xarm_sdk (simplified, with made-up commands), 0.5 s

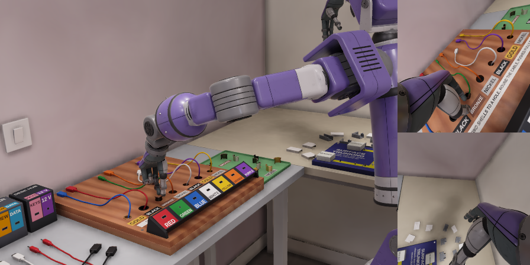R 562 -368 437, -44 18 -88, 83 -29 -47, 96, tips 15 -12 123, 21 106 124, 4 106 125, -13 107 122. L 389 537 78, -23 0 -97, -97 1 23, 4, tips 15 -34 124, 16 -60 126, 7 -44 74, -10 -41 66. Base. Camera -763 1141 645, 80 -52 -29, -55 -83 -5
right.set_servo_cartesian([561.7, -368.3, 437.1, -151.7, -1.1, 69.9])
right.set_gripper_position(850)
right.move_thumb(15.0, -12.1, 123.0)
right.move_index(21.1, 105.7, 124.2)
right.move_middle(4.0, 106.3, 125.3)
right.move_ring(-12.5, 106.7, 121.6)
left.set_servo_cartesian([389.3, 537.1, 77.8, 166.4, 0.0, -90.8])
left.set_gripper_position(31)
left.move_thumb(15.3, -33.6, 124.4)
left.move_index(15.6, -60.4, 125.6)
left.move_middle(6.6, -43.7, 74.2)
left.move_ring(-10.2, -40.6, 66.0)
base.move(0.0, 0.0, 0.0)

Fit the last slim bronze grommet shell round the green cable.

right.move_thumb(14.9, -12.0, 123.1)
left.set_servo_cartesian([401.3, 536.2, 72.7, 170.1, 0.0, -105.8])
left.set_gripper_position(0)
left.move_thumb(14.4, -41.5, 124.4)
left.move_index(16.6, -50.6, 125.8)
left.move_ring(-10.2, -40.4, 65.5)
base.move(0.2, 0.1, 0.0)
